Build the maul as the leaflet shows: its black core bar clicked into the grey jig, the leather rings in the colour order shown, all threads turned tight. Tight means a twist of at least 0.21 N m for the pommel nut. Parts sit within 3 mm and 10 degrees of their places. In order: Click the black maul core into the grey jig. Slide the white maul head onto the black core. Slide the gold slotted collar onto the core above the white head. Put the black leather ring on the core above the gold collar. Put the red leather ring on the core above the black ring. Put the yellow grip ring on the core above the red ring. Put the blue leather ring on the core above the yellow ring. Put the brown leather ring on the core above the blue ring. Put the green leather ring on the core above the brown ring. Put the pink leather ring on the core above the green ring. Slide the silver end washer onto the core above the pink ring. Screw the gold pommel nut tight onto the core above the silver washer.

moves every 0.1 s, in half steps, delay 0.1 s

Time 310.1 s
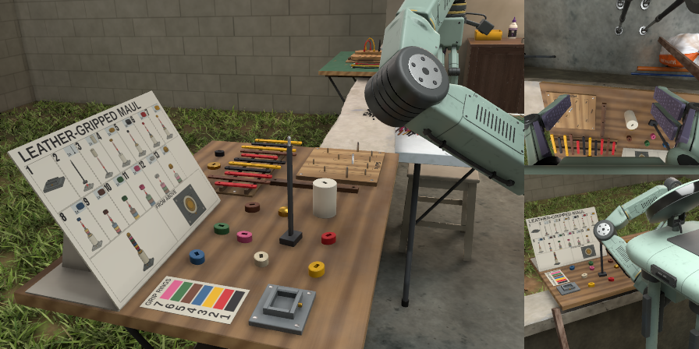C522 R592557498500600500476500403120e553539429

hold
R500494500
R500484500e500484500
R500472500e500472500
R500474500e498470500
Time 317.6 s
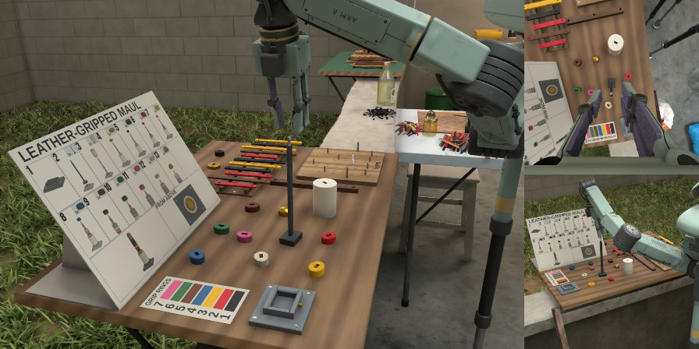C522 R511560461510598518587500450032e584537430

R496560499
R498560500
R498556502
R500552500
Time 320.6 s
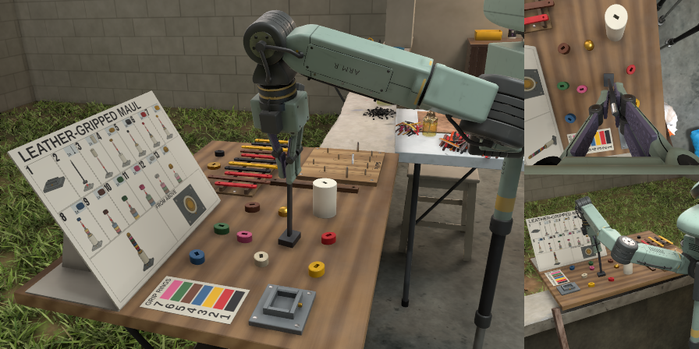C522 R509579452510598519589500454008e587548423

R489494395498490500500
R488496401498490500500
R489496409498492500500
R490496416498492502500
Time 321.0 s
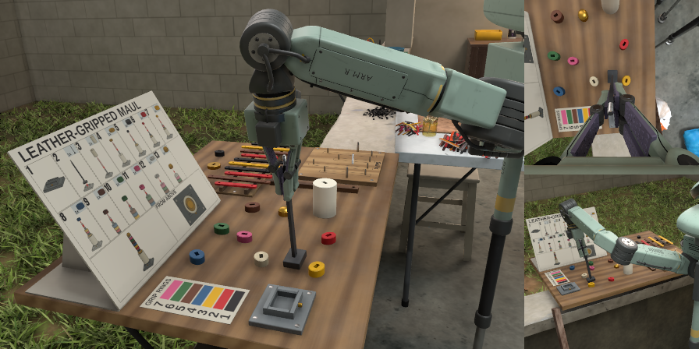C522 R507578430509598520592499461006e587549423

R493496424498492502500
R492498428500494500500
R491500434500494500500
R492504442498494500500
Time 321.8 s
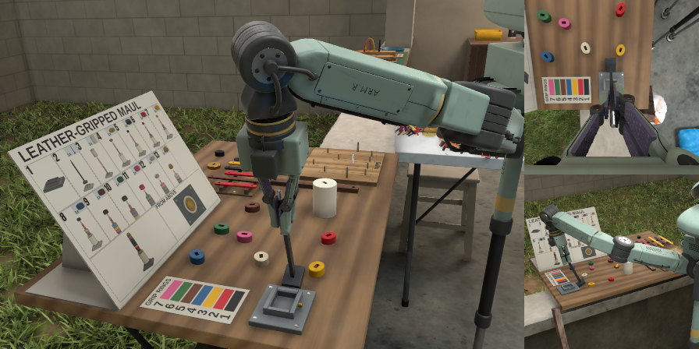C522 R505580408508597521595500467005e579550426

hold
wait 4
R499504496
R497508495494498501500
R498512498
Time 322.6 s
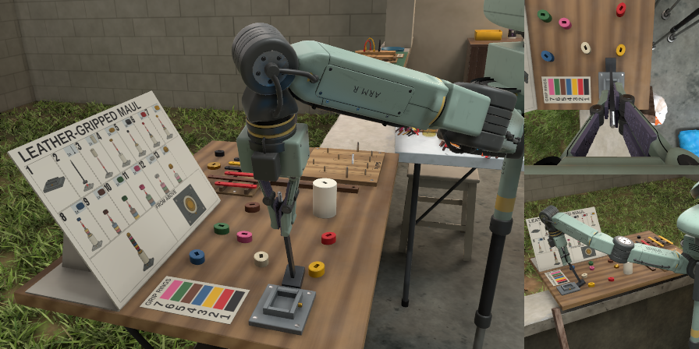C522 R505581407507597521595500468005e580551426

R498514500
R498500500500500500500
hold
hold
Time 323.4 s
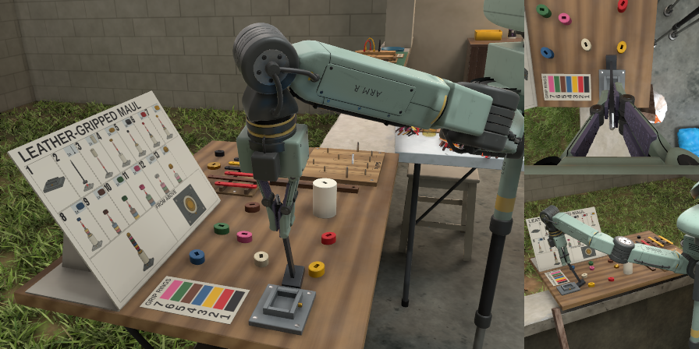C522 R504581407506598519595500469005e580550426

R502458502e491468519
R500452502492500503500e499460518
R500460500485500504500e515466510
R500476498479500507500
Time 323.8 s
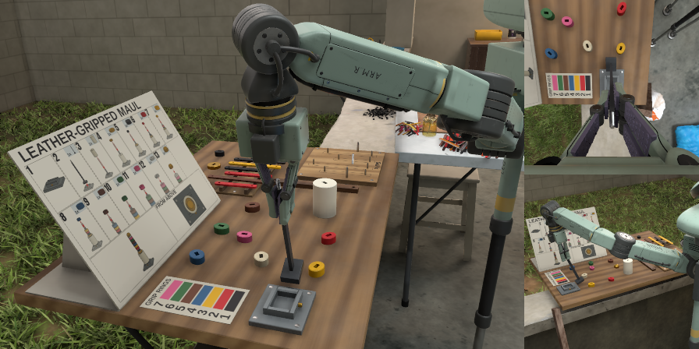C522 R504574407505599516595500469005e580545428

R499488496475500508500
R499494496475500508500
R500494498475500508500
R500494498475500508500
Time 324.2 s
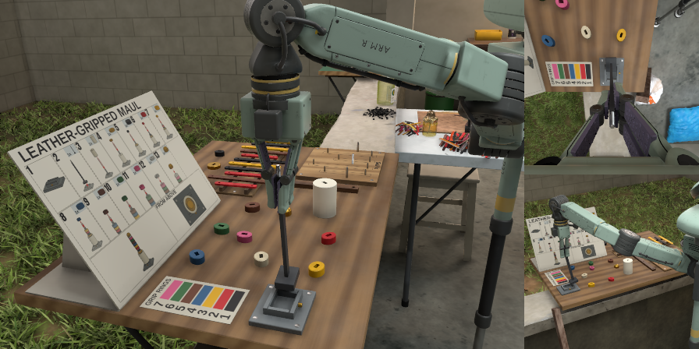C522 R504571406500600497595499469005e587540427

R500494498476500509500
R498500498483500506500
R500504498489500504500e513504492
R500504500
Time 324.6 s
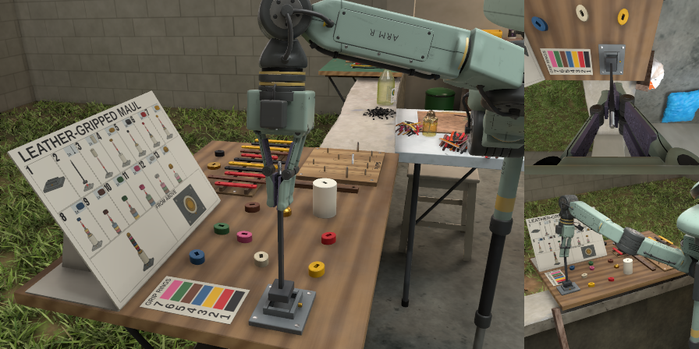C522 R504571406494598480595500469005e594537425

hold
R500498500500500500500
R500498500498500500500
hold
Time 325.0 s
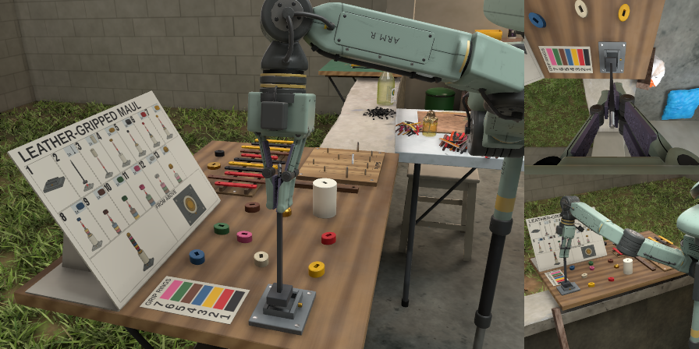C522 R504571406493597478595500469005e595538425

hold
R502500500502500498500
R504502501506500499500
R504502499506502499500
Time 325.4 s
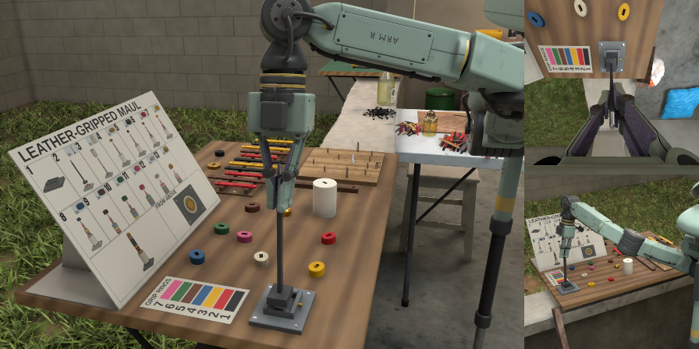C522 R504571406493597478595499469005e594538425

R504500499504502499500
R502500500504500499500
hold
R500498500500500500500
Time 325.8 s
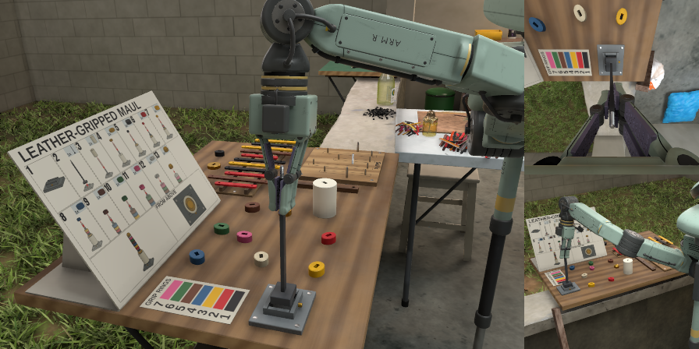C522 R505572405494598482595500468005e594539424

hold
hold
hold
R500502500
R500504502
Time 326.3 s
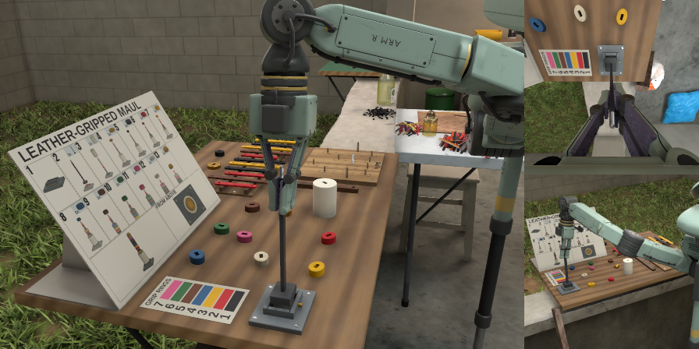C522 R505572405494598482595500468005e594539424

R500506502
R500508500
R500508498
R500508500
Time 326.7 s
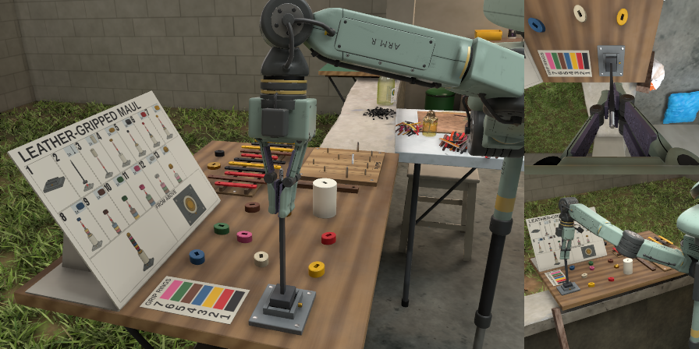C522 R504574406494598482595500468005e594539424

R500506500
hold
hold
hold
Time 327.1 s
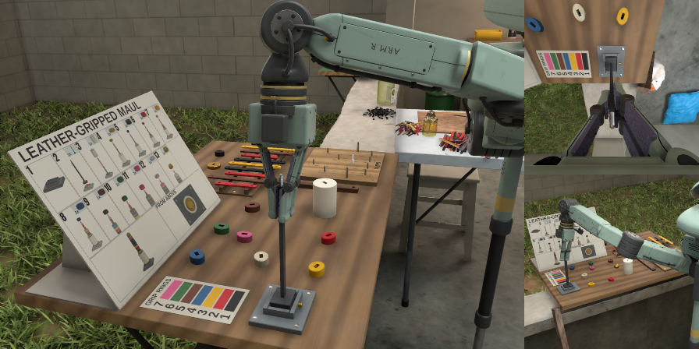C522 R504575406494598482595500468005e595540423

R500502500
R500508500
R500512500
R500514500
R498520500
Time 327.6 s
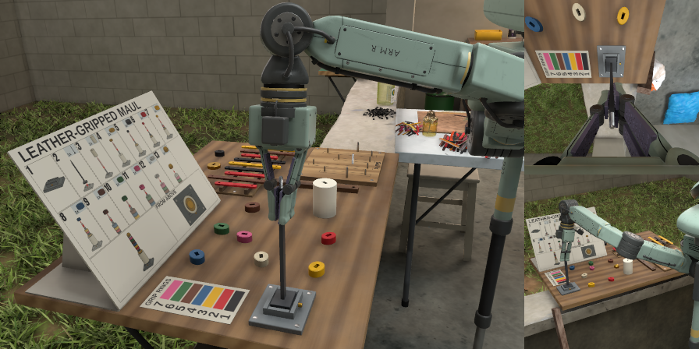C522 R504576406494598482595500468005e595540423

R498524500
R498526498
hold
hold
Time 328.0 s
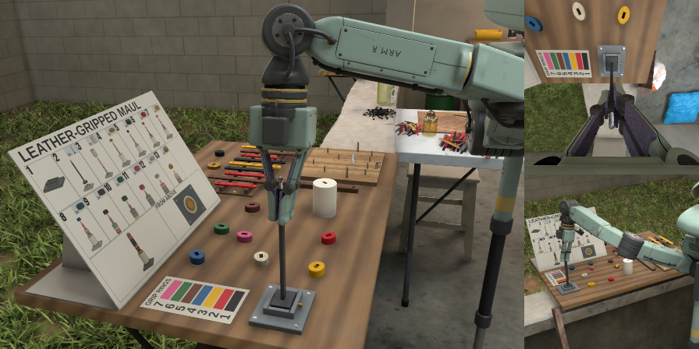C522 R504576406493598482595501468005e595540423

R500516500
R500510500
R500502500
R500496500
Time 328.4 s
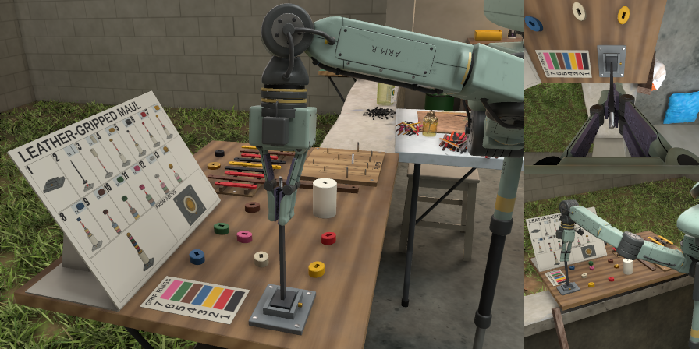C522 R504576406494598482595500468005e595540423

R500494500
hold
hold
R500498500
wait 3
R502500500500500500517
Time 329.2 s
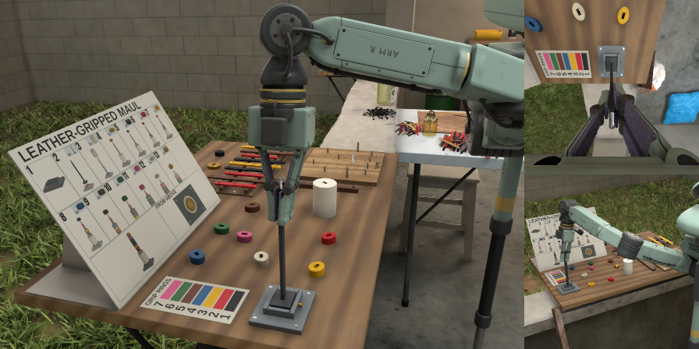C522 R504576406494598482595500468005e594540423

hold
R500500500
hold
hold
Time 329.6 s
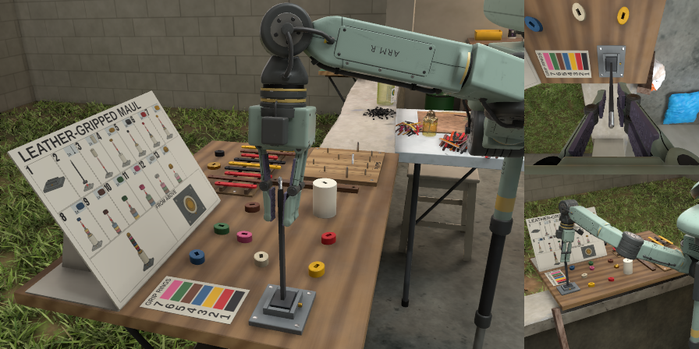C522 R504576406494598482595500468022e595540423

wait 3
R503496508500500500506
R506492517500500500517
R510490528
R513492534500500500525
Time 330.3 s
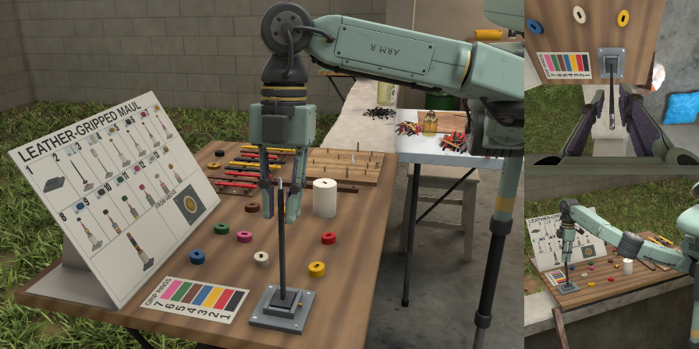C522 R505575407494598482595500468026e595540423

R512492540
R514490542500500500521e508500497
R514490540e507504495
R513492536502500500509e503508494
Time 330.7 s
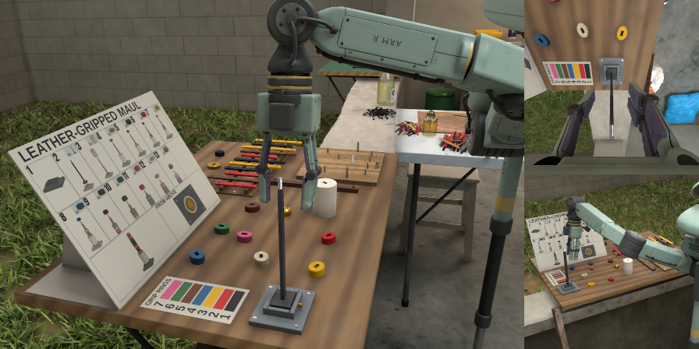C522 R508573416494598482595500468059e598538423

R510494530e501506496
R505498521
R503498510
hold
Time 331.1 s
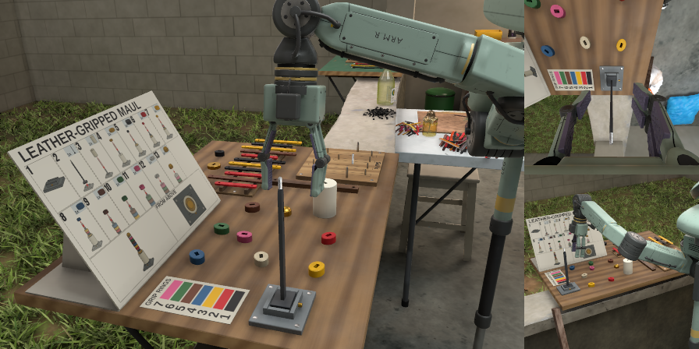C522 R510572422494598482595500468068e599539422

hold
hold
R500504502
R501514504504496501500
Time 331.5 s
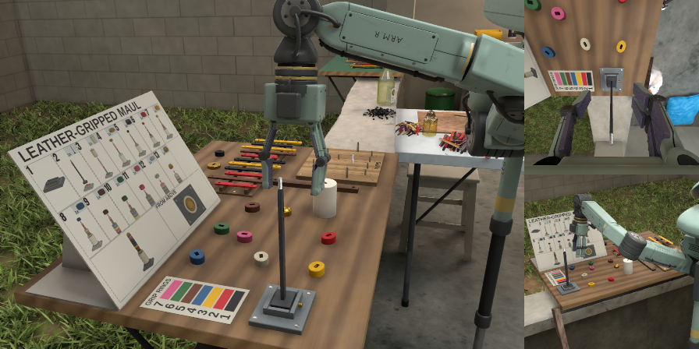C522 R510572422494598482595500468068e599539422

R507536509511490506500
R512560518519484509500
R520578531527478512500
R527588550536472513500
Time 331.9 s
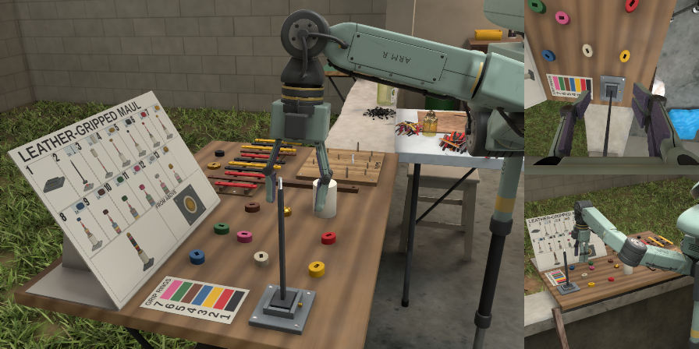C522 R512582425491599492597507477068e602544419

R537588566544468515500e573576460
R546580584553462514500
R552564601559458513500
R556544611563458511500
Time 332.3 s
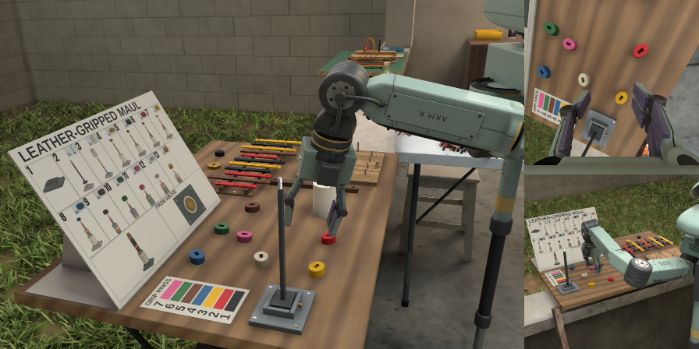C522 R520599441479596520598520507068e616559411

R558520614564460507500
R557500609564462505500
R554486599558468502500e578590507
R548478586552474502500e563578513
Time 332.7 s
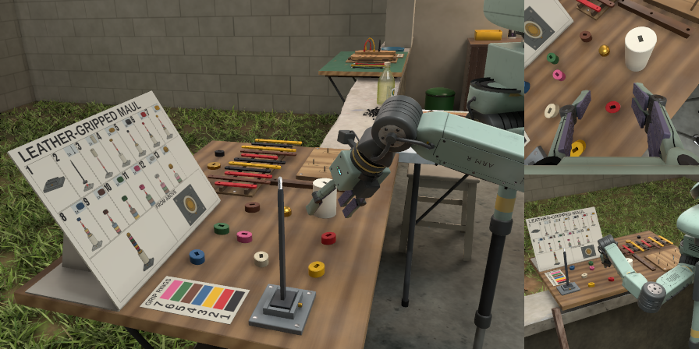C522 R532603464463578551589514544068e636578408

R539476568540480500500e549560513
R528480546529488498500
R516488527518494499500
hold
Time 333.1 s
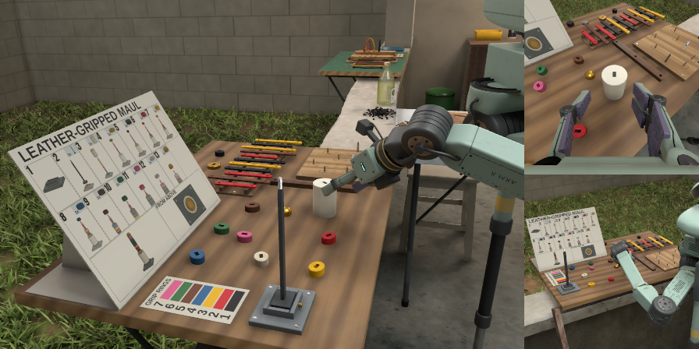C522 R539598477455563564582501557068e646591411

hold
hold
R492510513
R484522528
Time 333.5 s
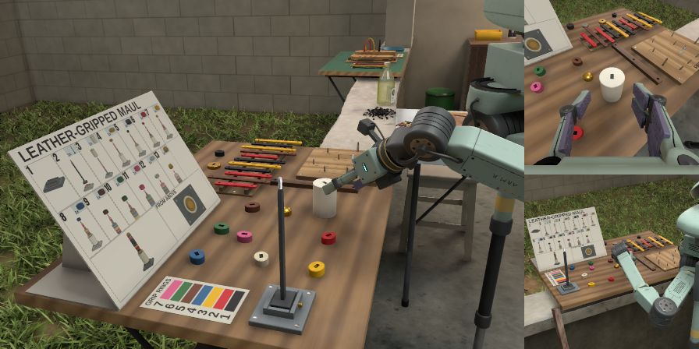C522 R539598478455562565582500557068e647592411

R476530537
R474534541
R476532539
R479530533
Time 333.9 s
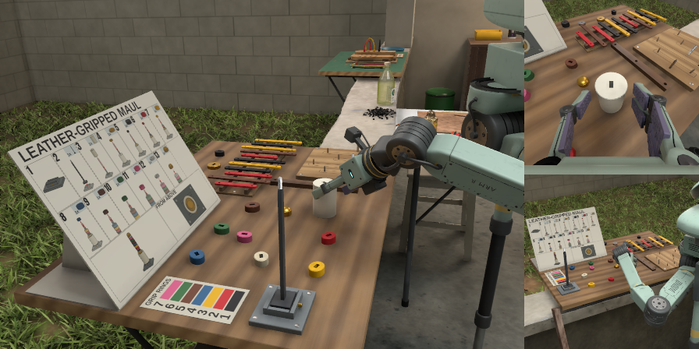C522 R534605486455562565582499557068e641593410

R480528529
R484524524
R490512513
R497504506
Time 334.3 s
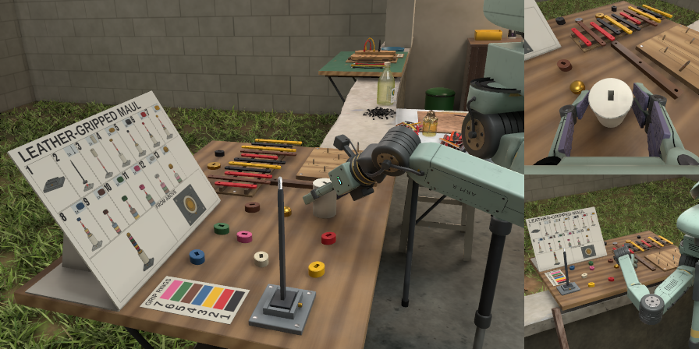C522 R530610492455562565582500557068e635593409

hold
R500500500500502500473
hold
hold
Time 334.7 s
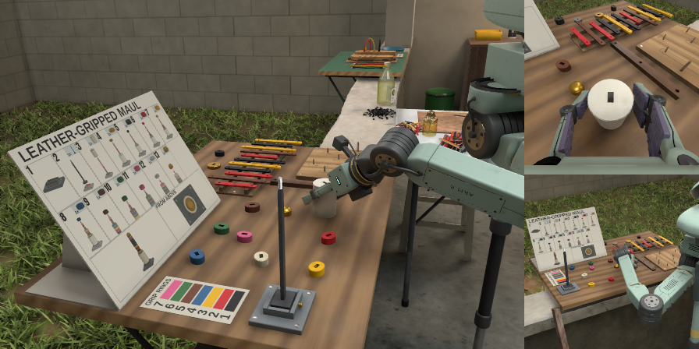C522 R530610492456562565583500556065e634593409

hold
hold
hold
hold
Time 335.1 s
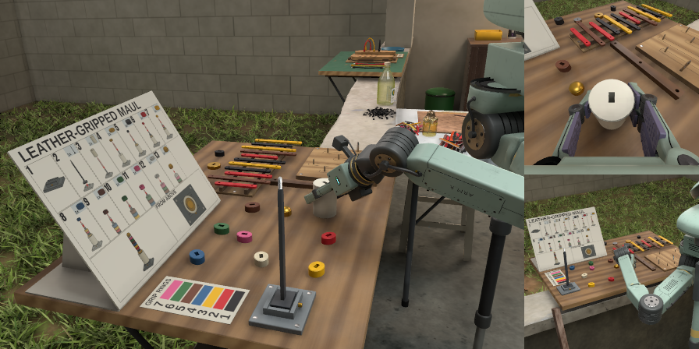C522 R530610492456562565583500556050e634593409

hold
hold
hold
R498480500500498500500
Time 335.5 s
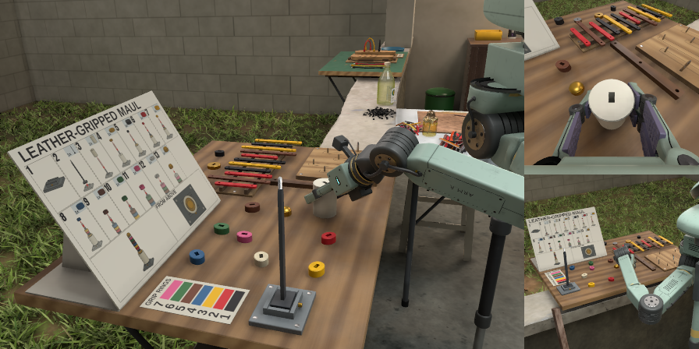C522 R530610492456562565583500556050e634593409

R492456497500494500500
R474436486500486502500
R451426475500474502500
R429432463500462500500
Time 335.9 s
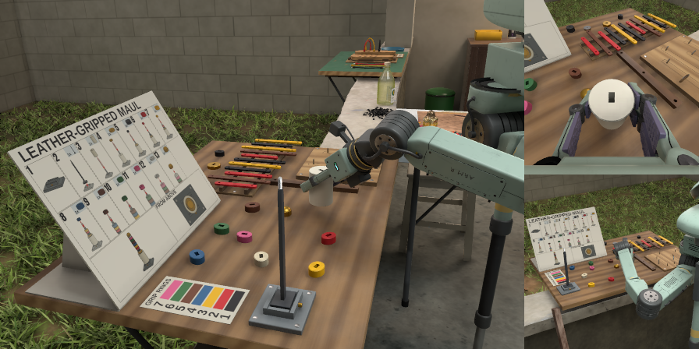C522 R526601490451562561578500562050e633588408

R415440457500452500500
R412446455500450502500
R408444452500448502500
R415444447500446502500
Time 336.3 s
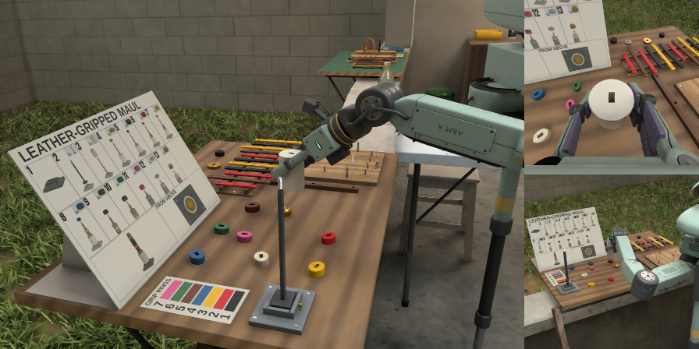C522 R508588481434562542553500585050e626568409

R426444439500442502500
R442438427500440502500e471438522
R461436420500438502500e466478511
R485436411500438502500e477492505
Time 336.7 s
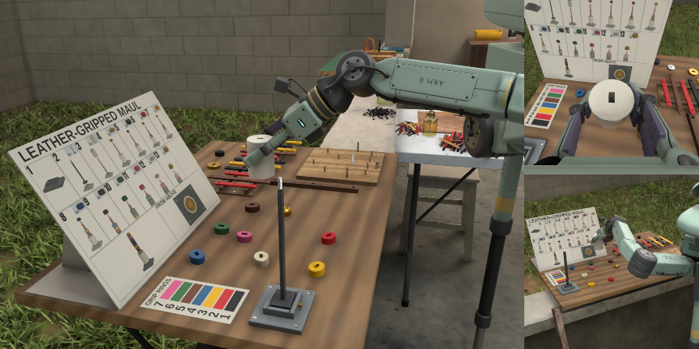C522 R494575467422562511514500599050e619549414

R508438406498440502500e489488506
R528442403498442500500e500494502
R540446405500444500500e508490503
R546448404500446500500e508492503
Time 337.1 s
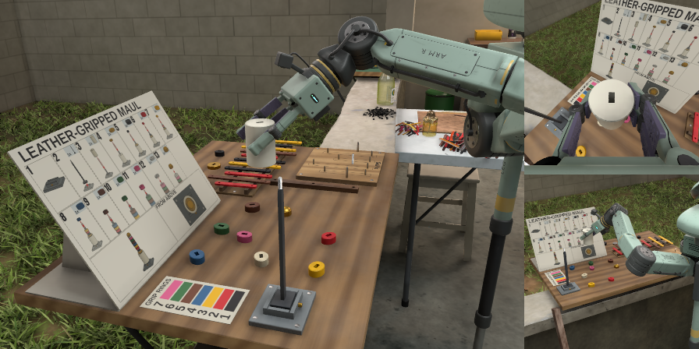C522 R497563448424561478472500596050e617547414

R546450406498448500500e505488505
R542454407498448498500e491492505
R536458406498446498500e486480510
R517472410500442498500e470476514
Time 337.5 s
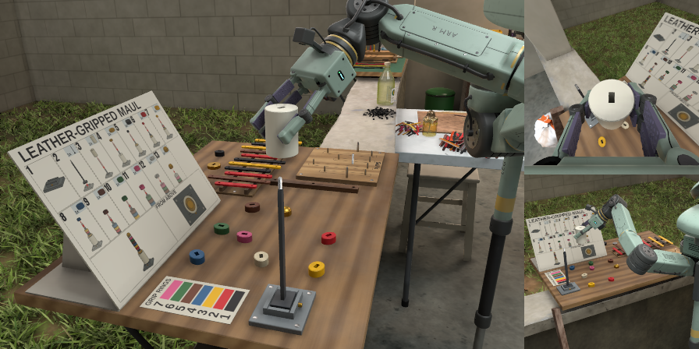C522 R505552429438562452439500579050e617546415

R500486417498442500500e445486514
R487498423498444500500e435490517
R484504431498448500500
R488506446498458500500
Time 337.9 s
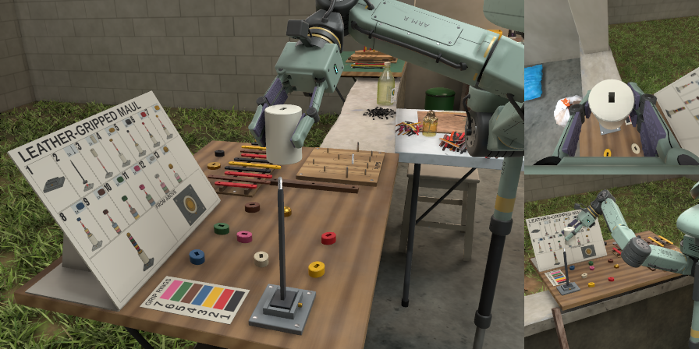C522 R505549411462562431412499548050e608542418

R493512463498472500500
R499510480
hold
hold
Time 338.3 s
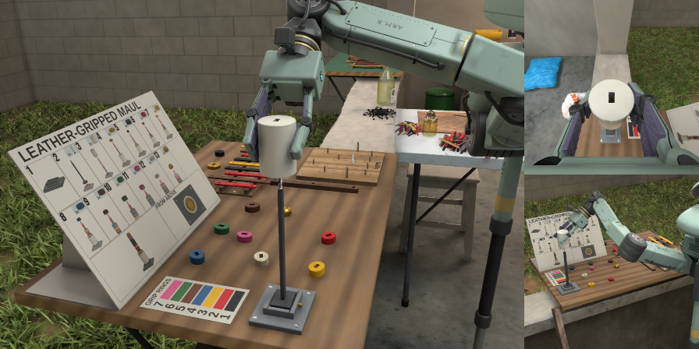C522 R503551405474561425405500532050e600540421

hold
R500502500500498498500
R500504498
R500508498
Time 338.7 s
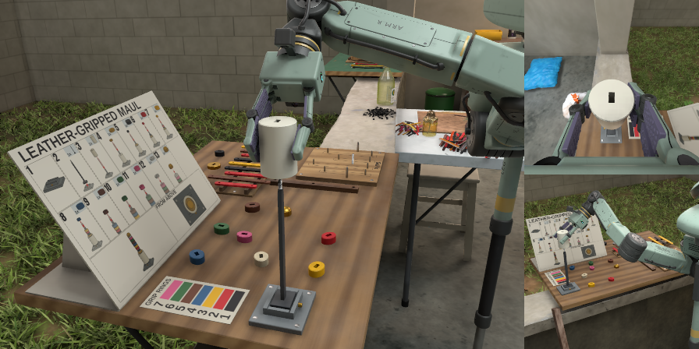C522 R503551405475561425405500532050e600540421

R502510498
R502512498502498500500
R502510500
R500510500
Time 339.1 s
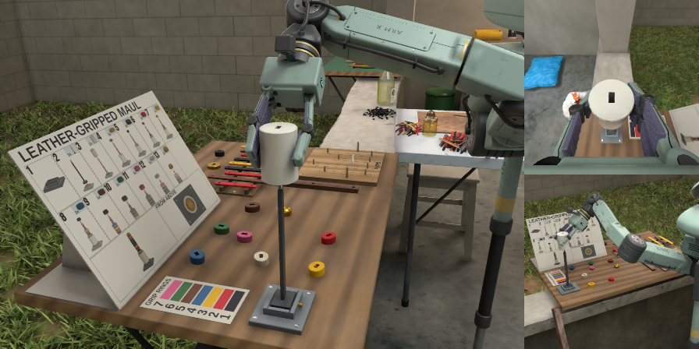C522 R504554404476562425405500531050e600541421

R500510500
R500512500
R500512500
R500512500
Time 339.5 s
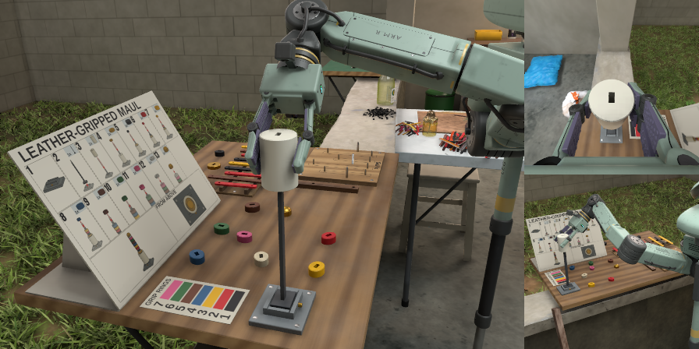C522 R504556404476562425405500531050e600542420

R502510500
R502506502
R500502502
hold
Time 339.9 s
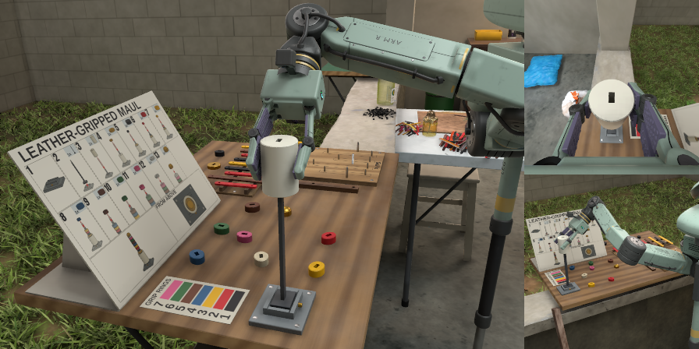C522 R504558404476562425405500531050e600543420

R500500500
hold
R500512500
R500530500
R500550500
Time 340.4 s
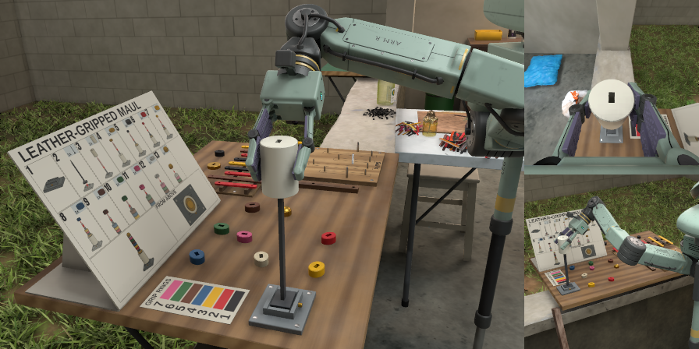C522 R504559404476562425405500531050e600544419

R500564500
R500572500
R500574500
R502574500
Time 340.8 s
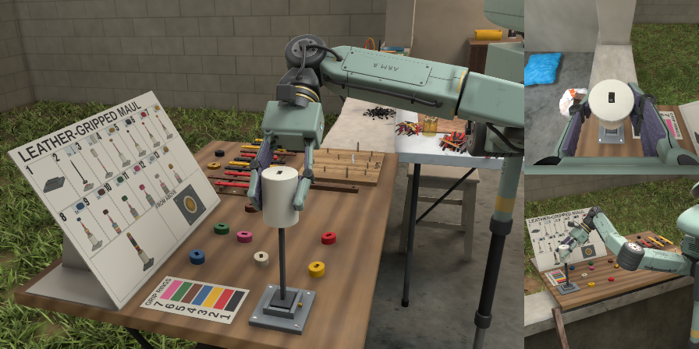C522 R504572404476562425405500531050e601549417

R502574500
R500572500
R500572500
R500572500
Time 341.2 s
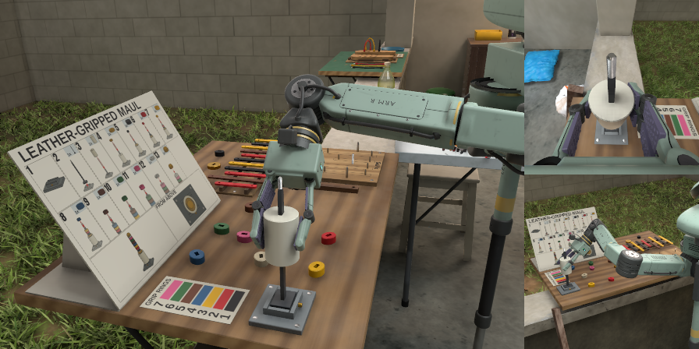C522 R504588404476562425405500531050e601557414

R500566500
R500552500
R502536500500500500514
R502518500
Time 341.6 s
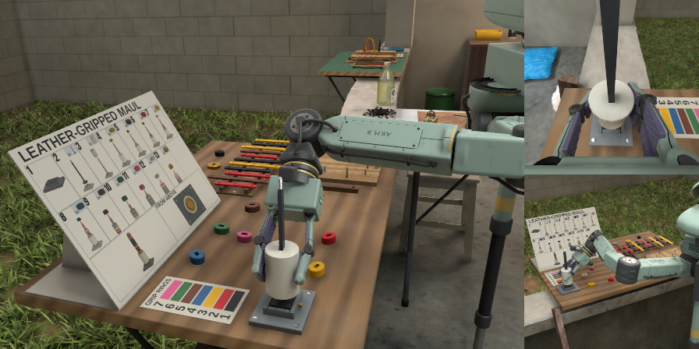C522 R504602404476562425405500531050e601563413

R500506500
hold
hold
hold
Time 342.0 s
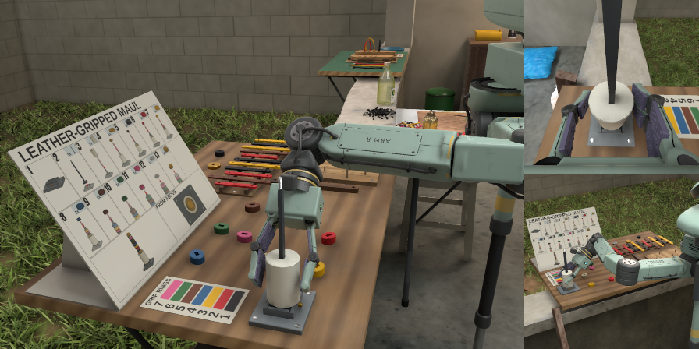C522 R504604404476562425405500531064e601564413

R507494519
R514490540e497476506
R520482568e492454513
R522480584e481454517
